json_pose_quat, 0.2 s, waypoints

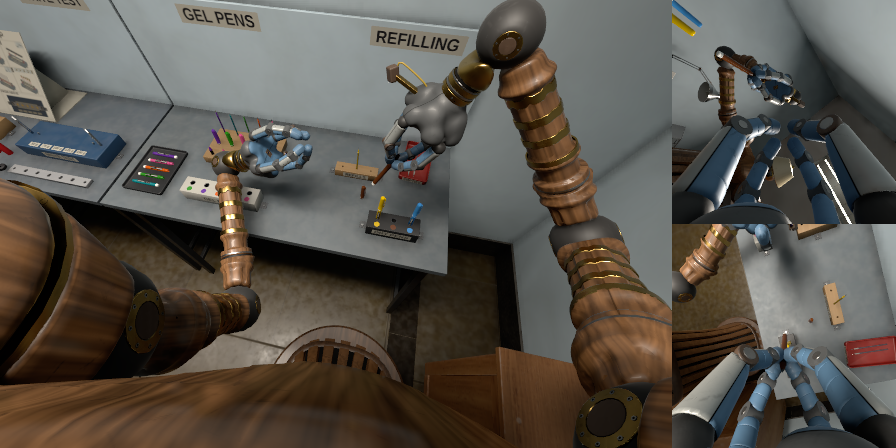R 549 -27 306, -2 38 -93, 49 -80 -34, 6, tips 0 -12 179, 11 0 179, 0 13 179, -14 0 179. L 560 203 291, 0 -87 50, 100 -1 -1, 22, tips 0 21 179, 21 0 179, 0 -21 178, -20 0 179. Camera 100 14 771, 47 11 -87, 22 -98 0
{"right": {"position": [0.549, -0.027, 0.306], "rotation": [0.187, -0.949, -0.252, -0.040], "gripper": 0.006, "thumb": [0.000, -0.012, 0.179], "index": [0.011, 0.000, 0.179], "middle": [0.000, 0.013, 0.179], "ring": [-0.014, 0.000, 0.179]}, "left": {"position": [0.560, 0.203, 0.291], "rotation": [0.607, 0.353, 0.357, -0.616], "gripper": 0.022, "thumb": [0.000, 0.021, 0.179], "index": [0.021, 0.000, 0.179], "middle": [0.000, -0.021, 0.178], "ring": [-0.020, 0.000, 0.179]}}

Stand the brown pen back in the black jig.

{"right": {"position": [0.544, -0.053, 0.284], "rotation": [0.073, -0.940, -0.333, -0.019], "gripper": 0.000, "thumb": [0.000, -0.007, 0.176], "index": [0.006, -0.002, 0.176], "middle": [-0.002, 0.007, 0.176], "ring": [-0.006, -0.001, 0.175]}, "left": {"index": [0.020, 0.000, 0.179]}}
